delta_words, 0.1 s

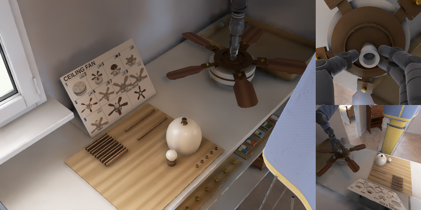R 351 1021 1559, 1 100 1, 19 -1 98, 38, tips 0 -31 177, 15 29 178, -15 30 178. Base. Camera 1996, -2 66 75, 100 3 0

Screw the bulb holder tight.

R right 0 ccw 5 open 2t500499500i500501500m500501500 B500500500
